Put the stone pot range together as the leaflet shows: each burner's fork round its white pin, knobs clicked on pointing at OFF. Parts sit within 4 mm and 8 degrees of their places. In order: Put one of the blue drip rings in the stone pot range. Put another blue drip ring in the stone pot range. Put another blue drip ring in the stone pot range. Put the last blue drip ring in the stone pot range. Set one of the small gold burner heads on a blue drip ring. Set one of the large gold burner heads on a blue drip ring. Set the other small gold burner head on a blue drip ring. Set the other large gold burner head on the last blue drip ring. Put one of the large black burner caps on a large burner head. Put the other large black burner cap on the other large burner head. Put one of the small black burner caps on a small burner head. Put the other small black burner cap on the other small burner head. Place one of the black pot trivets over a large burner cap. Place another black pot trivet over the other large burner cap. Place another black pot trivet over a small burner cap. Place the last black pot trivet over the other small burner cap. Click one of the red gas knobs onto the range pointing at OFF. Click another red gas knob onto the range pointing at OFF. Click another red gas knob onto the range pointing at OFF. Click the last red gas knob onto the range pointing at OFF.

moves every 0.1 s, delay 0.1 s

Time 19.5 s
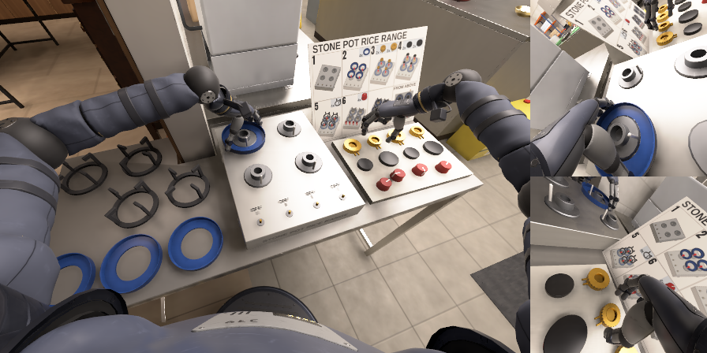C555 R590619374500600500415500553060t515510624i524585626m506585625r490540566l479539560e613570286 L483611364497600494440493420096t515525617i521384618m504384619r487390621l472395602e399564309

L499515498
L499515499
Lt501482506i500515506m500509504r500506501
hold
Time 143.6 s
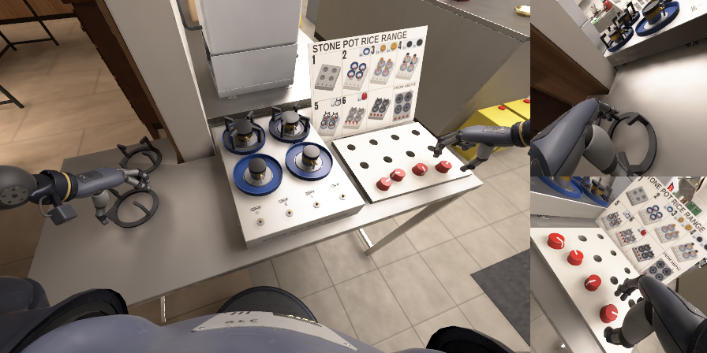C555 R635616346500600499438500579057t515511624i524583625m507582626r490540566l479539559e634553255 L409620314500600500448501415096t515519619i521400626m504387623r488395621l472397603e362537231

L500499500t498493502i500502500m501514503l500503502
L500497500t498491502i500503501m501515504r500502500
L501494501i500503501m501517504
L501489501
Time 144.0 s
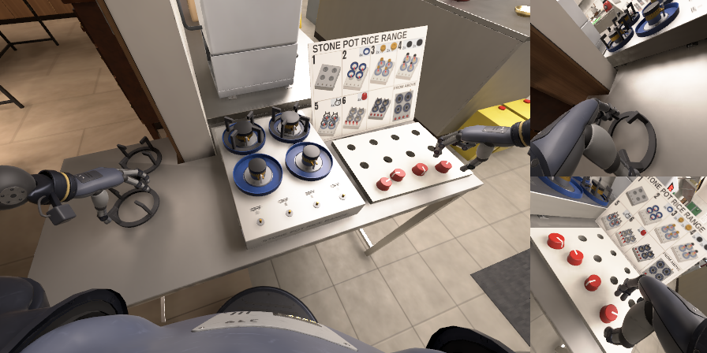C555 R635617346500600499438500579057t515511624i524583625m507582626r490540566l479539559e634553254 L409620314501600500448501415096t516515621i521403627m503385623r488399621l472400604e362537231

L502477501t497493501m501517503
L505466502500500501500
L513457505501500501500
L522455508501500501500m501516503
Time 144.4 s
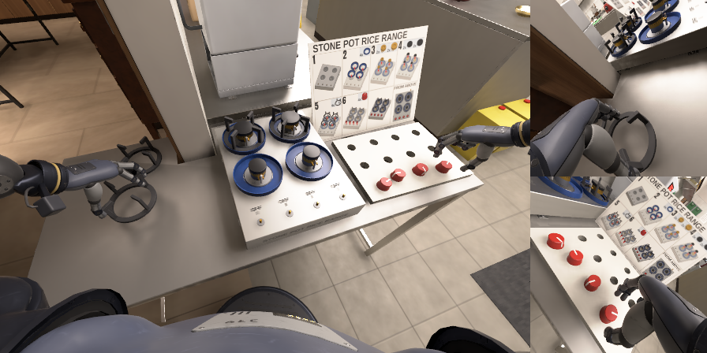C555 R635616346500600499438500579057t515511624i524583625m507582626r490540566l479539559e634553254 L410611315500600500448500415096t516514621i521405627m503385623r488399621l472400605e363535228

L531460513501500502500e495516521
L540469516e493525538
L546477518501500501500
L549483518501500501500
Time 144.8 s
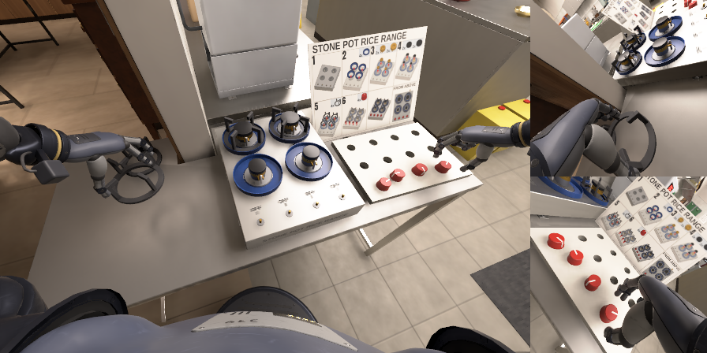C555 R635617346500600499438500579057t515511624i524583625m507582626r490540566l479539559e634553254 L423595320498600501448500415096t516514621i521405627m503385623r488399621l472400605e361542237

L552485517502500501500t496494501m502517503
L553485514502500502500
L554485511
L555485508501501501500e537520573
